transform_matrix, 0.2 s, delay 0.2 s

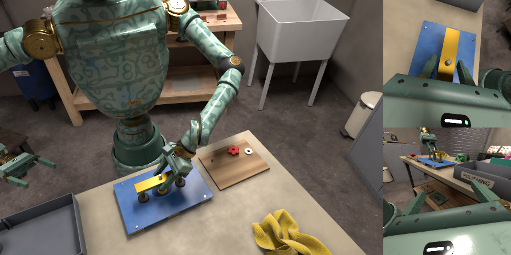R 267 -404 842, 71 70 -7, 69 -66 28, 110. L 511 -24 885, 1 -67 -74, -100 -1 0, 50. Base. Camera 1001 -131 1586, -66 30 -69, 43 90 -2
right matrix: -0.152 0.691 0.707 0.267 0.250 -0.665 0.704 -0.404 0.956 0.284 -0.071 0.842; gripper: 0.110
left matrix: 0.009 -1.000 0.009 0.511 -0.739 -0.012 -0.674 -0.024 0.674 -0.001 -0.739 0.885; gripper: 0.050
base: 0.000 0.000 0.000

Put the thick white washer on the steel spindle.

right matrix: -0.153 0.691 0.707 0.267 0.250 -0.665 0.704 -0.404 0.956 0.284 -0.071 0.843
left matrix: 0.025 -0.999 0.023 0.510 -0.738 -0.034 -0.673 -0.012 0.674 0.000 -0.739 0.910
